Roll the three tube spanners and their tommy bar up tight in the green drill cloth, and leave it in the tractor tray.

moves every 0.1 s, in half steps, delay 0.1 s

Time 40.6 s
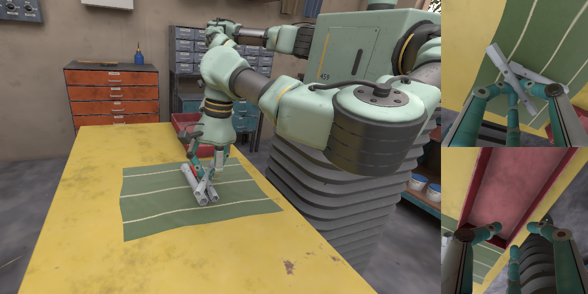C525 R504567451500600500594500535049t500467647i528517646m472516647e501496520 L500573372495600499401495515008t500518646i506493643m494493642e549520317

L483508576502420504500e457492562
L487520561502434504500e467504555
L491532545500450503500e479510541
L496542524e490516525
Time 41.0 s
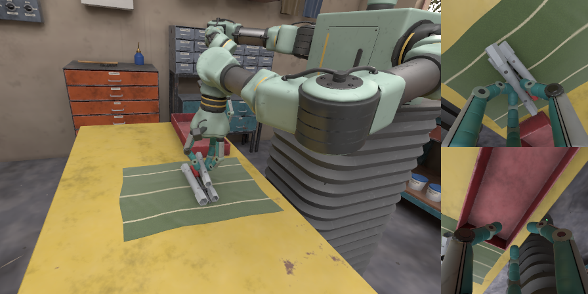C525 R504567451500600500594500535049t500467647i528517646m472516647e501496520 L497575384494600498404493474008t500518646i506493643m494493642e542519327

L500542510500486503500e497518515
L503530502
hold
L503504500
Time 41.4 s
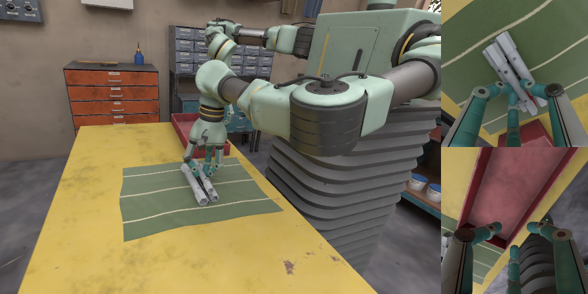C525 R504567451500600500594500535049t500467647i528517646m472516647e501496520 L497582386493600497407493465008t500518646i506493643m494493642e541521330

hold
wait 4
L502496497
hold
hold
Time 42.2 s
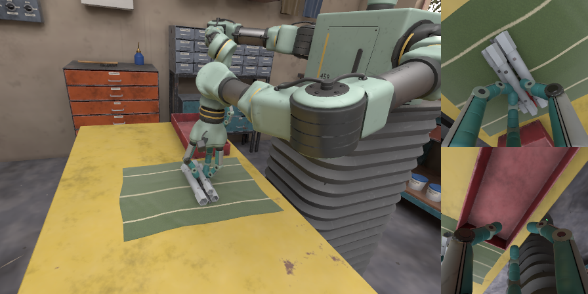C525 R504567451500600500594500535049t500467647i528517646m472516647e501496520 L497582386493600497407492465008t500518646i506493643m494493642e541522330

hold
Rt500501500i500499500m501499500 L503500500t500485493i490509493m509509494
Rm501500500 Lt500491496i497505497m502505498
Lt500504499i511497502m489497502
L504490498t500512500i520492503m480492504
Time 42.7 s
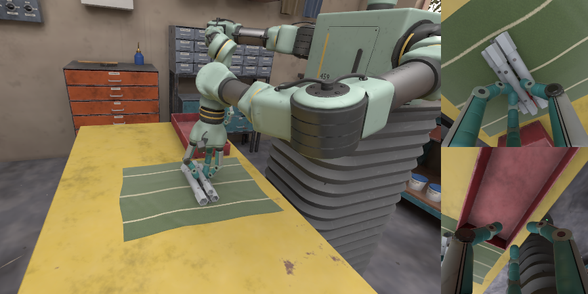C525 R504567451500600500594500535048t500468647i528516646m473516647e501496520 L497583386493600497407492465010t500519647i506493643m493493643e541522329

L512464496501500498500t500513500i522491503m478491504
R506496492 L526440491i514493502m486493502
R521498463 L554444482502500497500t500504500
R539498430e459504418 L585464472501500496500
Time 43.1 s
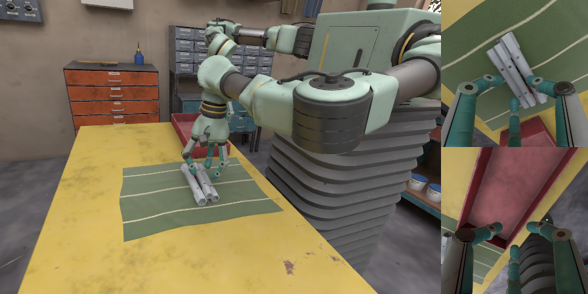C525 R504567451500600500594500535048t500468647i528516646m473516647e501496520 L499577385493600498407493465047t500532646i527484646m473484646e541520328

R555500404e448508386 L611490463502500494500
R561500391e448510369 L621502460502500494500
R562504390 L623508459502500494500
R561516394 L625510460502500494500
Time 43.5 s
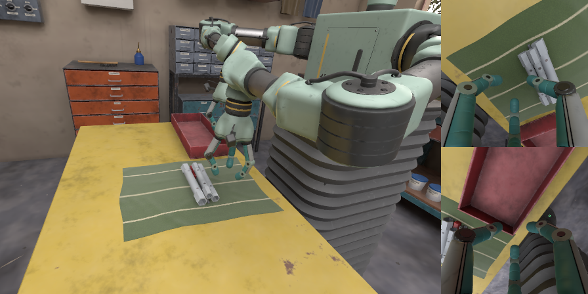C525 R512568437500600500594500535048t500468647i528516646m473516647e494496505 L515575380496600499406495465048t500532646i528484646m472484646e547518319

R549544415 L627512461502500494500
R537566440 L618510463502500494500
R520560468 L586508475
R509538487 L548502487501500496500
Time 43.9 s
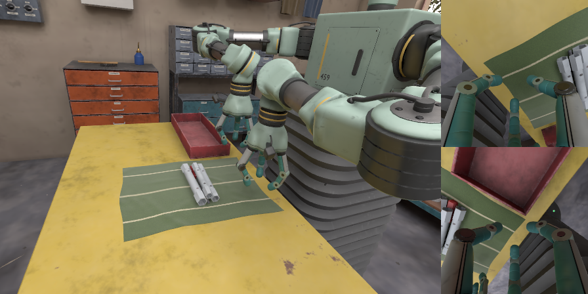C525 R519575423500600500594500535048t500468647i528516646m473516647e489502486 L534577374498600500406498465048t500532646i528484646m472484646e557521309

hold
hold
R502498501
hold
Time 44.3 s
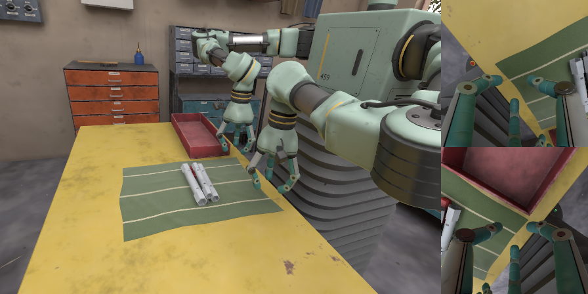C525 R520578422500600500594500535048t500468647i528516646m473516647e489506484 L538578373500600500406500465048t500532646i528484646m472484646e560522307

L503498500
R503500500 L503502500
R505518489 L504520498
R508542481 L503542495
R508560481 L506560492
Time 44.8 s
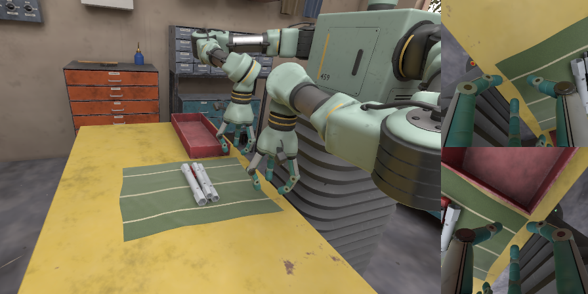C525 R520579421500600500594500535048t500468647i528516646m473516647e489507483 L538579373500600500406500465048t500532646i528484646m472484646e560523307

R506566487 L504564491
R503548495 L506548492
R503526500
Rm499500500 L503508500
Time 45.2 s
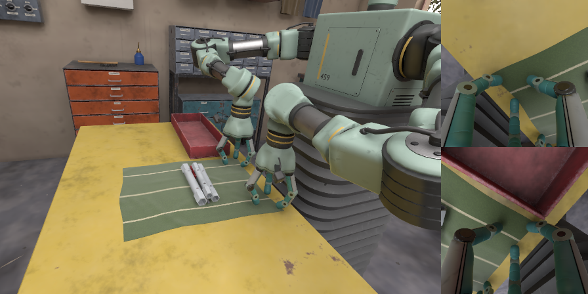C525 R521588419500600500594500535047t500468646i528515646m473516646e490514480 L539588371500600500406500465048t500532646i528484646m472484646e563528306

Lt500498500i497502500m503501500
Ri499501501 Lt500494498i492504498m508504498
Lt500489497i487507496m513507496
Ri499501501m498500501 Lt500490497i489506496m513507496
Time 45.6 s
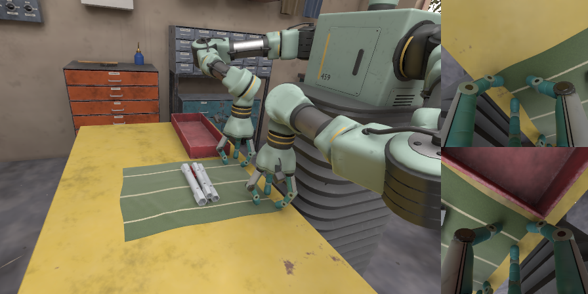C525 R521588419500600500594500535048t500468646i528515646m473516646e490514480 L539588371500600500406500465041t500529645i523487645m474486645e564529306

Rt500502500i497499500m502498500 Lt500495499i495503498m508503498
Rt500506498i493497498m507496498 Lt500499501i500500501m501500501
Rt500511497i487493496m513492496 Lt500495499i495503499m504502499
Rt500515495i482490493m518489493 Lt500489497i489507495m511506495
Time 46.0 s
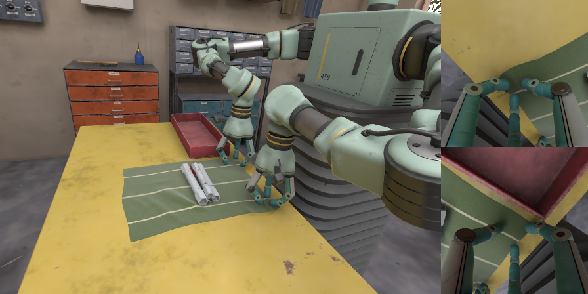C525 R520588419500600500594500535040t500471645i524514645m476514645e490514480 L538589371499600500406499465024t500523644i516491643m484490643e564529306

Rt500513496i485491494m515491494 Lt500489496i488507494m512507494
Rt500511497i488493495m511493495 Lt500491497i490506495m510506495
Rt500508499i493496498m507496498 Lt500494499i494503498m506504498
Rt500506499i494497499m506497499 Lt500507506i508494508m492495508
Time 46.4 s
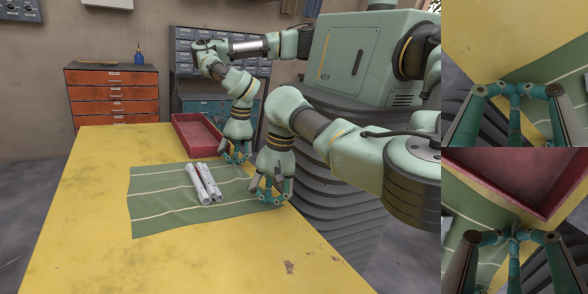C525 R520589419500600500594500535005t500486641i508505639m492503639e490515480 L539589371500600500406500465000t500511640i506498638m493497639e564529306

Rt500506499i494497498m507498498 Lt500507506i507494508m493495508
Rt500506499i492496497m508497497 Lt500504505i505496506m495496506
Rt500507498i491496496m509496496 Lt500499503i501499503m499499503
Rt500507498i491495496 Lt500497502i500500502m500500502
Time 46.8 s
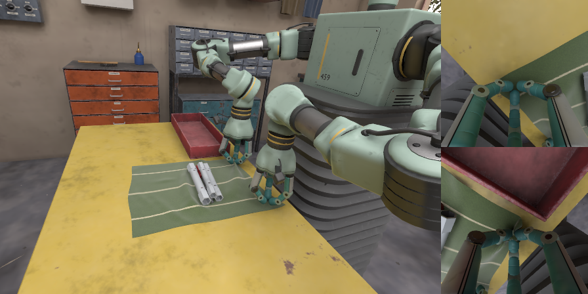C525 R521589419500600500594500535002t500489642i508504641m493503640e490515480 L539589371500600500406500465007t500512644i510494644m490495644e564529306

R499490502t500508497i490495495m510495495 L497490500t500497502i499501502m501500502
R494470498 L494472498t500497501i498501501m502501501
R488450496t500509496i489494494m511495494 L488454496t500497501i497502501m503502501
R485436494 L486438495t500495500i496503500m504502500
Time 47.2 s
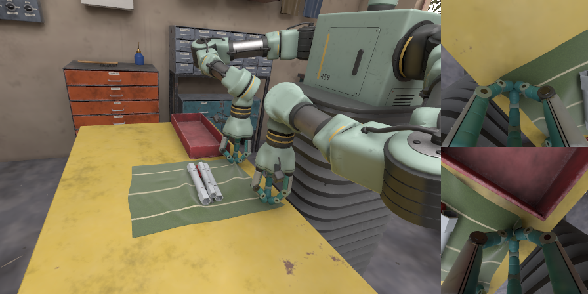C525 R520587419500600500594500535002t500490643i508504642m493503642e490514480 L538587371500600500406500465002t500509646i508495646m492495646e563528306

R488444496m512494493 L488446496t500495500i496503500m504503500
Rt500510495i488493493 L494462498t500494499i495503499m505503499
Lt500496498i496503498m504503498
R500494500 Lt500491496i490506494m510506494
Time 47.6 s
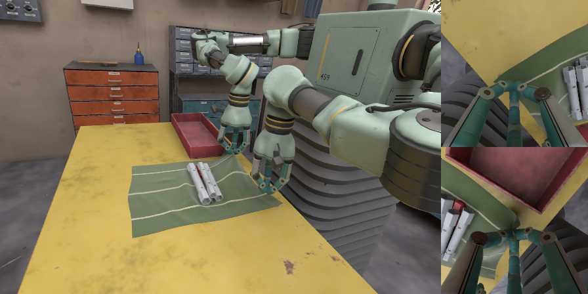C525 R518579418500600500594500535001t500490643i507504642m493503642e489508481 L536579370500600500406500465000t500506648i507495648m493496648e561522305

Lt500489494i486509491m514508491
R502498501 Lm514508491
Lt500495497i494504496m506504496
Lt500496498i495503497m505503497
hold
Lt500495497i494504496
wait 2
Lm506504497
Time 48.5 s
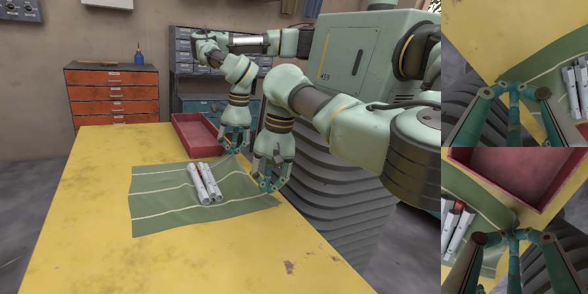C525 R518579418500600500594500535001t500490644i507504642m493503642e489507481 L536579370500600500406500465000t500506647i506496647m493496648e561522305

hold
R503498500 L502498504t500498498i496502497m504502497
R505502496 L506498509t500508500i506497500m494497499
R507506493 L509498516t500520501i517490500m483490500
R508508491 L511498520t500523500i521487500m479487500
R508508491 L511498522t500518499i517490500m483490500
R508508491 L512498521
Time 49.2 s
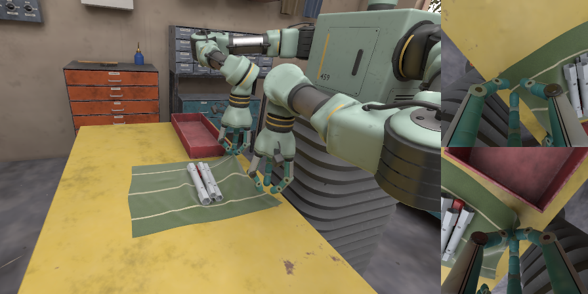C525 R518580418500600500594500535001t500490644i507504642m493503642e489508480 L537579372500600500406500465029t500523648i519488647m481488647e560522306

R507506493 L510496517
R506504495 L506496512i501500500m499500500
Li500501500
R503498500
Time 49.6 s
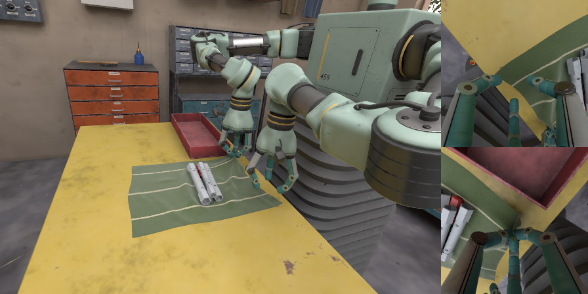C525 R519582416500600500594500535001t500490644i507504642m493503642e489509478 L538579375500600500406500465049t500532646i528483647m472483647e558523308

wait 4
L503498502
hold
L502500504
hold
hold
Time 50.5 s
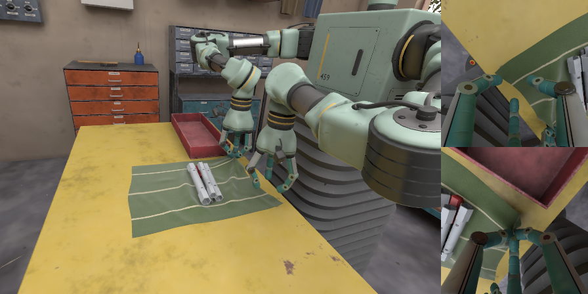C525 R519582416500600500594500535001t500490644i507504642m493503642e489510478 L538579375500600500406500465048t500532646i528484647m472484647e558523308

hold
L500518500
L498538499
L498558499
L497562500
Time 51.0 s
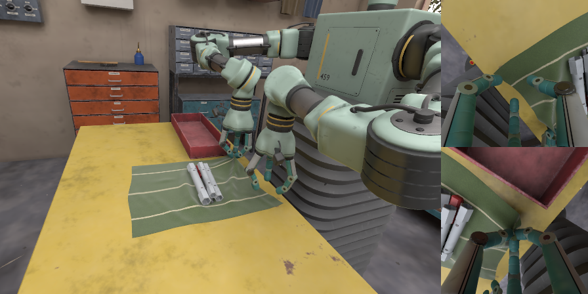C525 R519582416500600500594500535001t500490644i507504642m493503642e489510478 L538581375500600500406500465048t500532646i528484647m472484647e558525309

L499546502
hold
hold
Lt500498500i497501500m503502500
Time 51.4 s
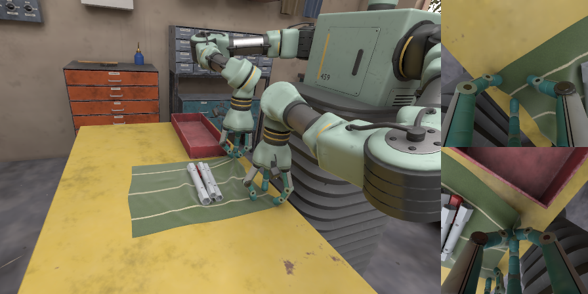C525 R520582416500600500594500535001t500490644i507504642m493503642e489510478 L537588375500600500406500465048t500532646i528484646m472484646e560529309

Lt500494499i492504498m507505498
Lt500491497i488507496m512507496
Lt500492498
Lt500497500i496502500m504502500
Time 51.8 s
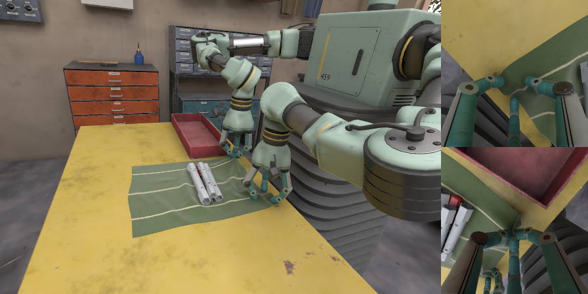C525 R519582416500600500594500535001t500490644i507504642m493503642e489510478 L537589375500600500406500465035t500527645i522487644m479488644e560529309

Li501499502m499499502
L507504500t500498500i498501500m502501500
Lt500491498i491505496m509506496
Lt500488496i486507493m513508493
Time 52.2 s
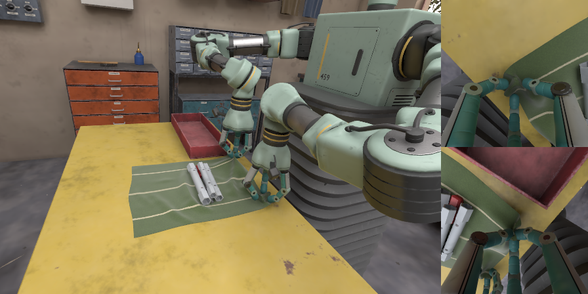C525 R519582416500600500594500535001t500490644i507504642m493503642e489510478 L537589375499600500406499465026t500524644i517490643m483490644e560529309

Lt500489497i488507494m512507494
Lt500492498i492505497m508505496
Rm513494492 Li494503499m507503498
Lt500495499i493503498m508503497
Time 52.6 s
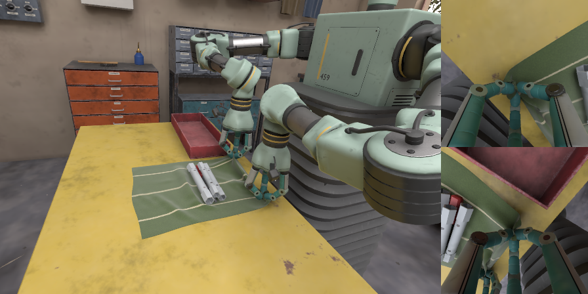C525 R519582416500600500594500535001t500490644i507504642m493503642e489510478 L537590375500600500406499465004t500512641i508496639m492497639e560530309

Lt500494499i492504497m509504497
Lt500493498m510504495
Lt500493498i491505496m511504495
Lt500492497i490505495m511505494
hold
L503498500t500492497i490506494m512505494
L498486499m512506493
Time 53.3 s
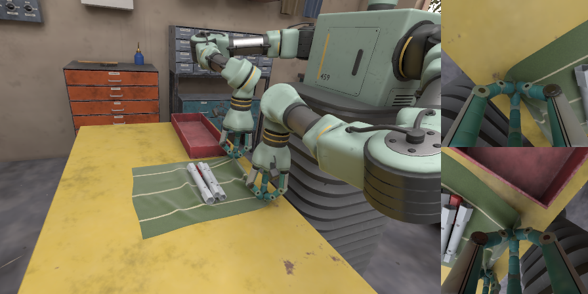C525 R519582416500600500594500535001t500490644i507504643m493503642e489510478 L537589375499600500406499465002t500511643i507496642m492497642e560529309

L496474499t500491496
L491464499i489506493m513506492
L491458499
L491458499
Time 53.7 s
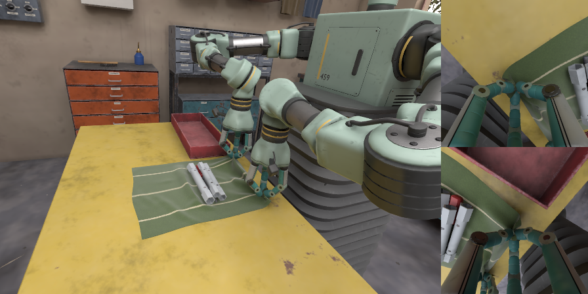C525 R519582416500600500594500535001t500490644i507504643m493503642e489510478 L536586375500600500406500465002t500511643i507496642m492496642e559528309

L491464499
hold
L497488500
hold
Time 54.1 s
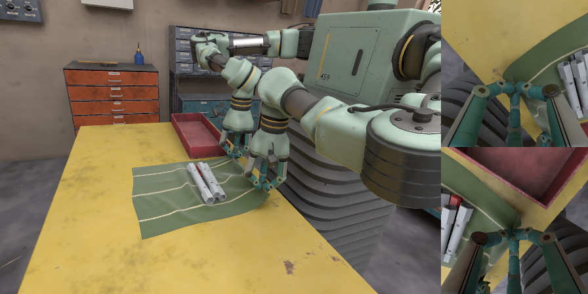C525 R519582416500600500594500535001t500490644i507504643m493503642e489510478 L534581375500600500406500465002t500511643i507496642m492496642e558524309

hold
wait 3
R476472496 L479474492
R449448489 L453452484
R422436480 L425442475
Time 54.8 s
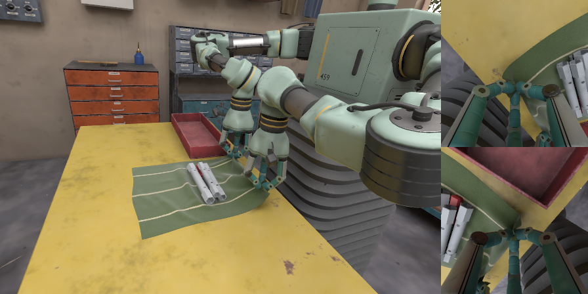C525 R519581416500600500594500535001t500490644i507504643m493503642e489509478 L534580374500600500406500465002t500511643i507496642m492496642e558523309

R406444474 L411450470
R398464468 L404468467
R394480463 L400484465
R395494461 L400498465
